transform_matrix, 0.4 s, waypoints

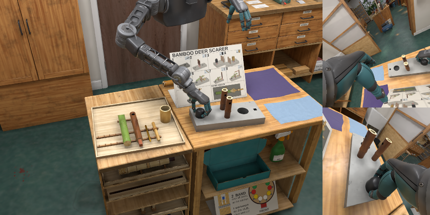R 614 -305 797, 1 0 -100, 83 56 1, 40, tips 15 16 124, 22 71 126, 4 70 125, -13 66 121. L 509 -24 1160, 0 0 -100, -100 0 0, 96, tips 15 12 123, 21 -106 124, 4 -106 125, -13 -107 122. Base. Camera 1637 -1176 1786, -69 43 -58, 54 84 -2
right matrix: -0.559 0.829 0.006 0.614 0.829 0.559 0.004 -0.305 0.000 0.007 -1.000 0.797; gripper: 0.040; thumb: 0.015 0.016 0.124; index: 0.022 0.071 0.126; middle: 0.004 0.070 0.125; ring: -0.013 0.066 0.121
left matrix: 0.001 -1.000 -0.001 0.509 -1.000 -0.001 0.000 -0.024 0.000 0.001 -1.000 1.160; gripper: 0.096; thumb: 0.015 0.012 0.123; index: 0.021 -0.106 0.124; middle: 0.004 -0.106 0.125; ring: -0.013 -0.107 0.122
base: 0.000 0.000 0.000

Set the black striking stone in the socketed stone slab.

right matrix: -0.558 0.829 0.007 0.613 0.830 0.558 0.004 -0.305 -0.001 0.007 -1.000 0.790; gripper: 0.025; thumb: 0.018 0.037 0.120; index: 0.021 0.058 0.123; middle: 0.004 0.064 0.123
